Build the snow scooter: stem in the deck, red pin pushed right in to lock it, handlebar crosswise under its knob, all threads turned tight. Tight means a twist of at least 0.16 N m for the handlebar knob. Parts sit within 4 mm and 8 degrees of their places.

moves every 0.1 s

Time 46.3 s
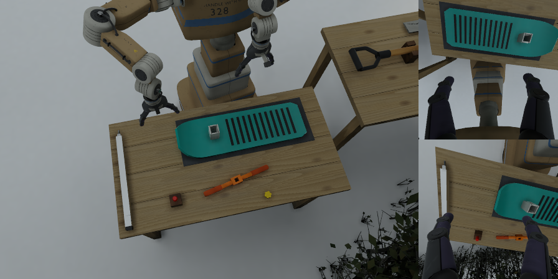C568 R450773386500600500593500536126t500426646i500574647e415686424 L544754430500600500407500464126t500575646i500426647e583677467

R501498502 L501499502
B500496500
B499487500
R499499501 B498475500
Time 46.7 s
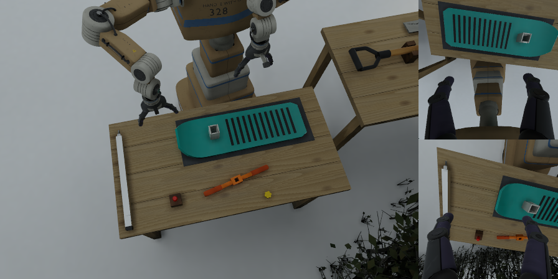C568 R448772386500600500593500536126t500426646i500574647e413686423 L542754429500600500407500464126t500575646i500426647e581677466

B497463501
B497453501
B496447501
B496443500
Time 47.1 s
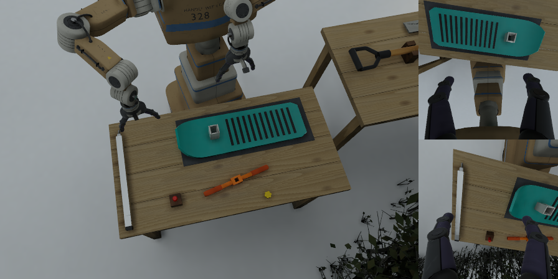C568 R428773380500600500593500536126t500426646i500574647e396686418 L522754423500600500407500464126t500575646i500426647e564677461

B496443501
B496447501
B497454500
B497464500
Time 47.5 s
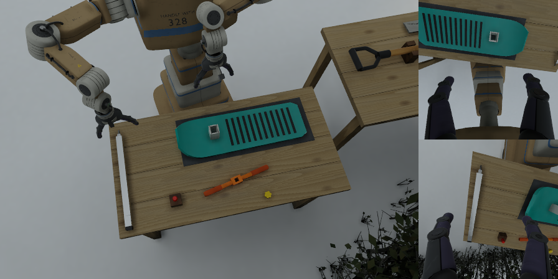C568 R408773373500600500593500536126t500426646i500574647e375686411 L502754417500600500407500464126t500575646i500426647e544677455

B498476500
B499488500
hold
hold
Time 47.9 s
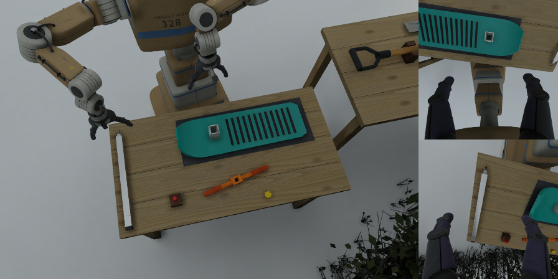C568 R405773372500600500593500536126t500426646i500574647e370686409 L499754416500600500407500464126t500575646i500426647e538676453

hold
hold
hold
R501503501e499514496 L501503502e499505499
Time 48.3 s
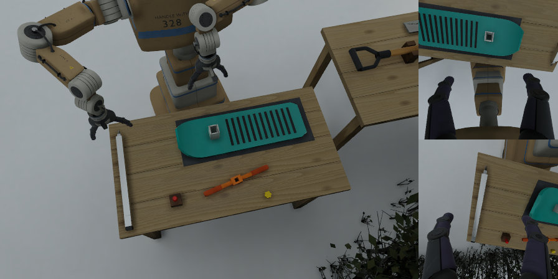C568 R405773372500600500593500536126t500426646i500574647e369686409 L498754416500600500407500464126t500575646i500426647e537677453

R502510502e497531494 L502511502e499513499
R501519502e497540494 L502520502e499521498
R500525502e499536496 L501525502e499525498
R500527502e500530497 L500527502e500526497
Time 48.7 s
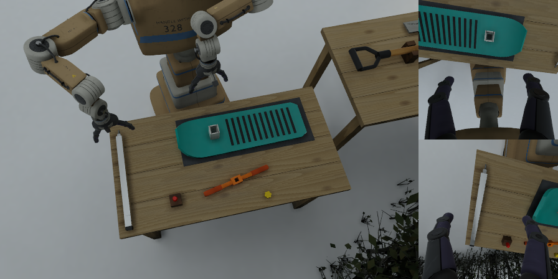C568 R405782372500600500593500536126t500426646i500574647e368700408 L499763416500600500407500464126t500575646i500426647e538684452

R501522502e501524498 L500523502e499524498
R501518501e501521498 L501519502e498522499
R501513501e501519499 L501513502e498519500
L501507502e497512500
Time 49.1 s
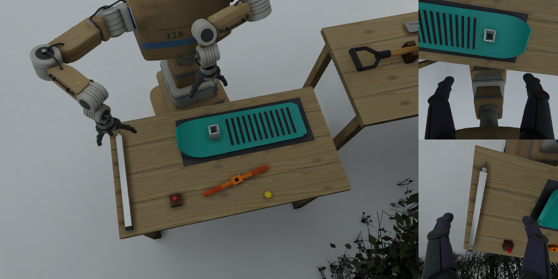C568 R405790372500600500593500536126t500426646i500574647e368709407 L499771416500600500407500464126t500575646i500426647e539693452

hold
hold
R500499502
hold
R500500501t500504500i500496500 Lt500496500i500505500
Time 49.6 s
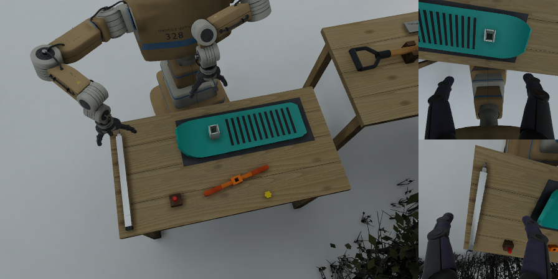C568 R405790372500600500593500536126t500426646i500574647e367710407 L499771416500600500407500464126t500575646i500426647e538693452

R500505496500503497500t500512500i500488500e499502500 L500500500501496504500t500488500i500512500
R499512488500507493500t500512500e498504500 L498500497503492509500t500488500i500512500e511502500
R497521480500512490500t500510499i500490499e495511500 L498501493505488515500t500490500i500511500e519503500
R494529474499515488500t500507500i500489500e495520498 L498500491506484519500t500493500i500511500e526510497
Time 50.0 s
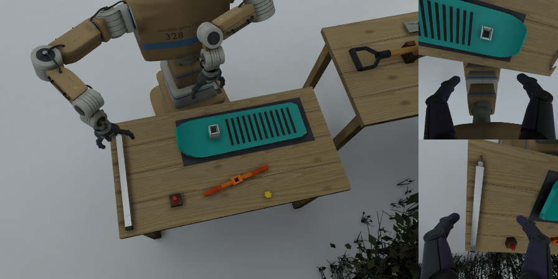C568 R404795367508600500596492527106t500439646i500561647e366712408 L498771414489599504411491455106t500562646i500439647e543694452

R494535470496512493500t500505500i500489500e501523494 L500499489507482521500t500495500i500511500e533519495
R495538467493507499500t500505500i500488500 L502497488508481522500t500495500i500511500
R497537469492502504500t500506500i500489500 L507496487509481523500t500494500i500511500
R499534472491499507500t500507500i500488500 L510495486510480523500t500493500i500511500
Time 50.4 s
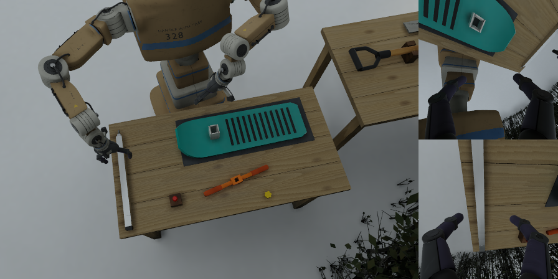C568 R402810354512599493598489517085t500446646i500548647e370720404 L497770408458590508432474431086t500554646i500452647e558703450

R499528478492498507500t500508500i500495500 L515494486511480522500t500492500i500510500
R499523483493498506500t500508500i500495500 L519494486511480523500t500492500i500505500
R498514490495499504500t500508500i500496500 L526494487511481523500t500492500i500503500
R499507495496500503500t500508500 L532495489512481523500t500492500
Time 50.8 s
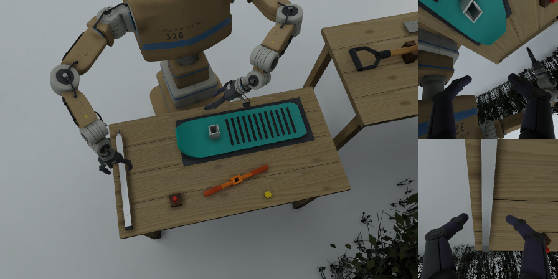C568 R401820346504599485598499520068t500456646i500540647e376725400 L504768402430571505463470412067t500545646i500461647e572715453

R499502499498500501500t500501500i500492499 L539496492512482522500t500502500i500506499
Rt500502500i500499500 L546498494512481522500t500493499i500518497
Rt500507499i500490499 L552501499512482521500t500496499i500504499
Rt500503500i500503500 L555504504512483520500t500496500i500495501
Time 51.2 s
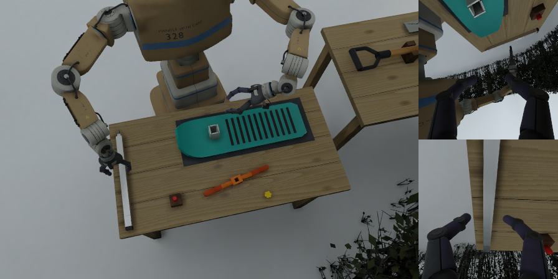C568 R401821345504599483598500520058t500461646i500535646e376726400 L522767398412547495496481402050t500538646i500472645e586727461

Ri500503500 L553505509511486517500
L547506512509489514500
L537505512507491510500
L527504511505494507500
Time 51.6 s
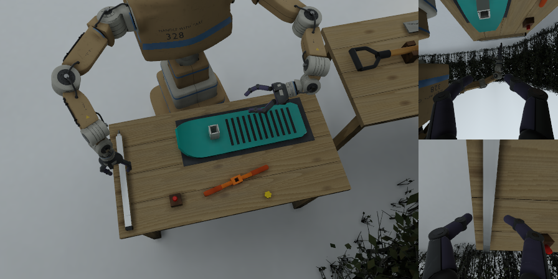C568 R401821345504599483598500520059t500462646i500537646e376726400 L541769401406530483516496401059t500538646i500463647e595735470

L517502509503496505500
L510501506502498503500
hold
L500499502
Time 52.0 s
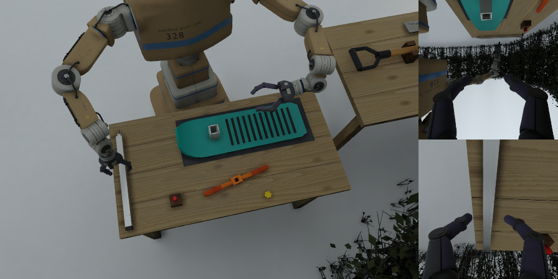C568 R401821345503599483598500520059t500462646i500538646e376726400 L547770402405526481520500402059t500538646i500463647e597736472

hold
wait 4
R500497502 L499498503
L498497504
R500497502
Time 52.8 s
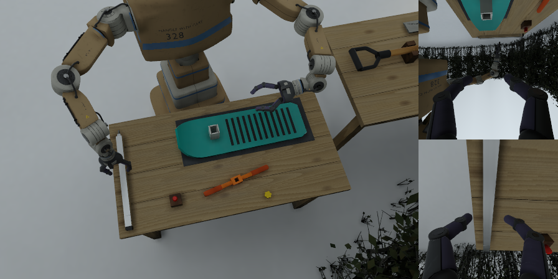C568 R401821345504599483598500520059t500462646i500538646e376726400 L547769403405526481520500402059t500538646i500463647e597736473

hold
hold
R500500501t500501500i500499500
R500508499t500505500i500495500
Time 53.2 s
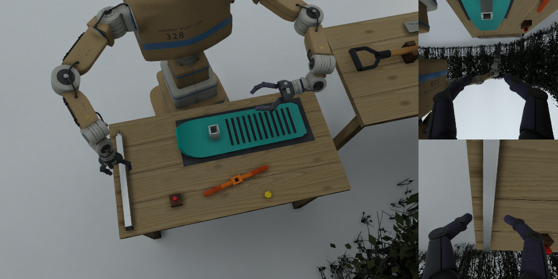C568 R401821345504599483598500520059t500462646i500537646e375726400 L546769403405526481520500402059t500538646i500463647e597736473

R501518497
R502525495t500505500i500495500
R502527495t500505500i500495500
R501524496t500505500i500495500
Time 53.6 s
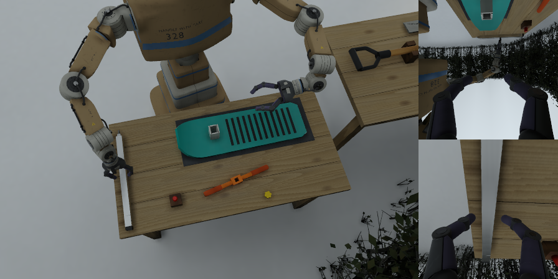C568 R401832343503599484598500520046t500469646i500531647e380732398 L546769403405526481520500402059t500538646i500463647e597736473

R501519497t500505500i500495500
R501513499t500506500i500495500
R501509500t500506500i500495500
R500504500t500506500i500495500
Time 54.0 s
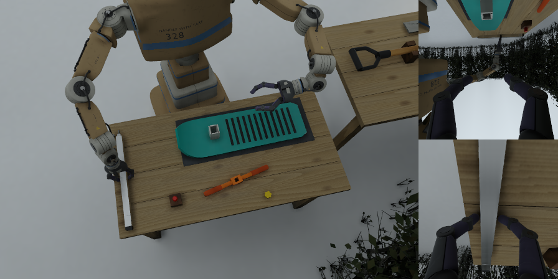C568 R402838342503599483598500520033t500476646i500526646e384737397 L546769403405526481520500402059t500538646i500463647e597736473

R500501501t500506500i500495500
R500499501t500506500i500495500
Rt500503500i500495500
Ri500499500
Rt500511496i500486495
Rt500520491i500473488
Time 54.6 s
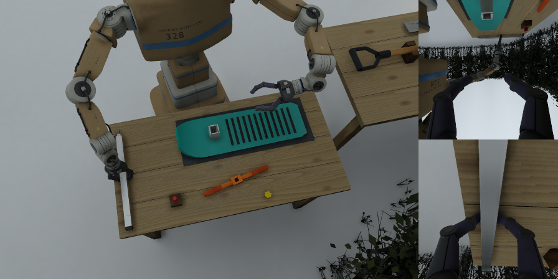C568 R402839341503599483598500520024t500480646i500521647e384737397 L546769403405526481520500402059t500538646i500463647e597736473

Rt500527487i500464481
R500496502
R501487503
R503475504500501499500i500464481
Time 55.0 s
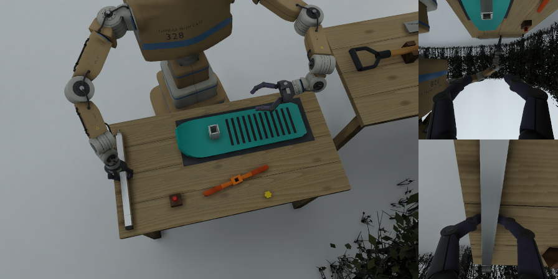C568 R402836342504598483598500520021t500482646i500520646e383736397 L546769403405526481520500402059t500538646i500463647e597736473

R510465509503504497500e496477500
R517461516506506495500
R525462525509508492500 L500499502
R531465531510510490500
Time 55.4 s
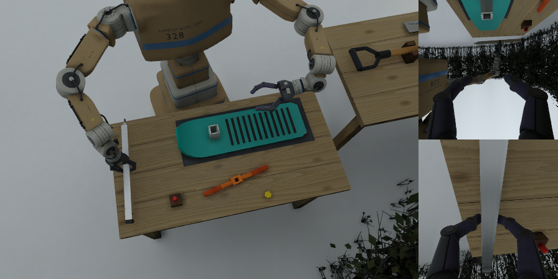C568 R410822349511599491599490510021t500482646i500520646e379727398 L547769403405526481520500402059t500538646i500463647e597736473

R535469535511511489500
R536471537512511489500
R537473537513511488500
R539473536513511488500
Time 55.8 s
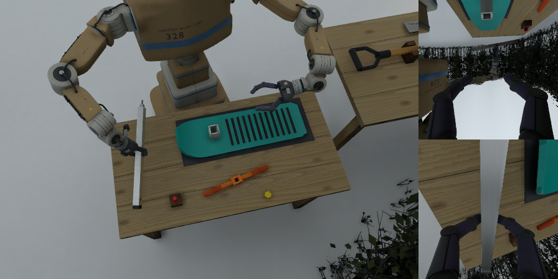C568 R425811363526597503596475492021t500482646i500520646e375724401 L547769403405526481520500402059t500538646i500463647e597736473

R539473535514511489500
R539472534514510489500
R539472532514510489500e500498499
R540471530514510489500e502498499
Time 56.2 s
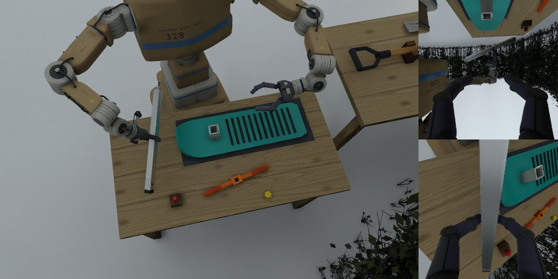C568 R441800376541590515589464473021t500482646i500520646e373724401 L547769403405526481520500402059t500538646i500463647e597736473

R540470528515510489500e503501497
R539470526515510489500e503503498
R539468524515510489500e503504497
R538469521515510489500e504506497
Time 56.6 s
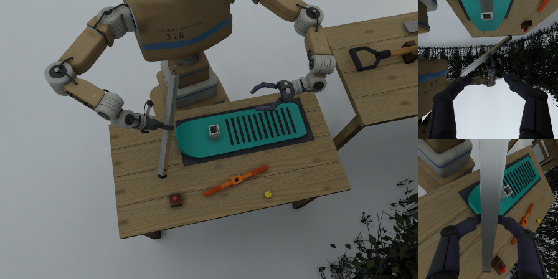C568 R458788385556579525578459453021t500482646i500520646e373724401 L547770403405526481520500402059t500538646i500463647e597736473

R538468518515510489500e505506496
R536468516515510490500e506506496
R534469514515510491500e507507498
R534468512515510490500e506507496
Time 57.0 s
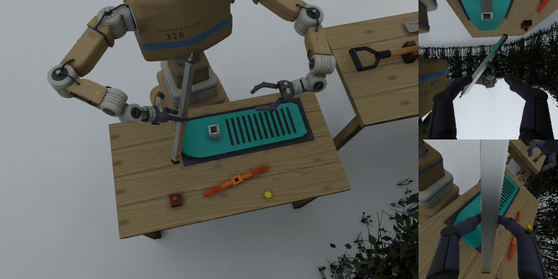C568 R473776391570564531565462434021t500482646i500520646e375726400 L547770403405526481520500402059t500538646i500463647e597736473

R532470510514510490500
R530471509515509491500
R529472507515510491500
R529473505515510491500
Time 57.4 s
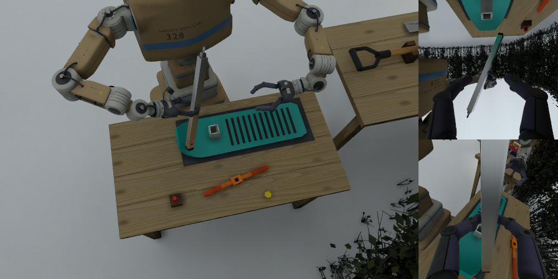C568 R486764394582548532550470419021t500482646i500520646e377730399 L547769403405526481520500402059t500538646i500463647e597736473

R527475503515510492500
R526477503515510492500
R524481502515511492500
R521486502515510493500
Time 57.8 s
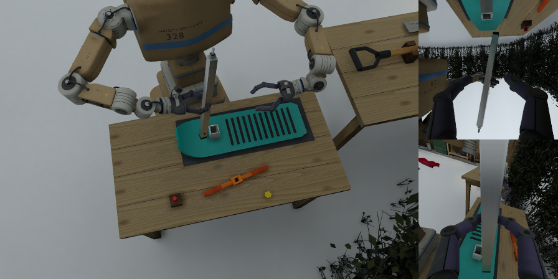C568 R497756394590532528535484408021t500482646i500520646e380736398 L547770403405526481520500402059t500538646i500463647e597736473

R518493502514510493500
R514500501512509494500
R509505501510508495500
R506507501507506496500
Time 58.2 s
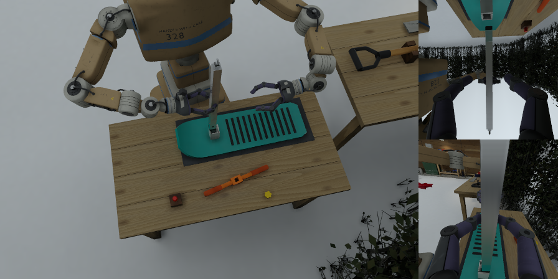C568 R503756394595521522523498403021t500482646i500520646e382743399 L547770403405526481520500402059t500538646i500463647e597736473

R502506501504504497500
R500504501502502498500
hold
hold
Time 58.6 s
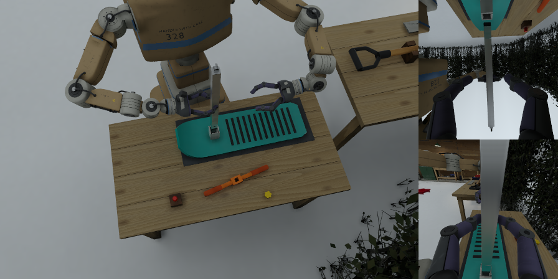C568 R503758394596518520520500402021t500482646i500520646e381747400 L547769403405526481520500402059t500538646i500463647e597736473

R500498501
hold
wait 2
R499500502500500499500
R498502502
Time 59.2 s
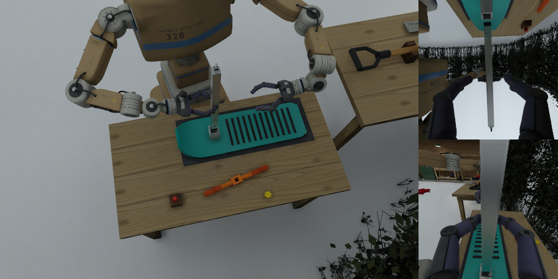C568 R503758394596517520520500402021t500482646i500520646e382747400 L547770403405526481520500402059t500538646i500463647e597736473

R498509502501501499500
R498514501
R498516501500500499500
R499514501
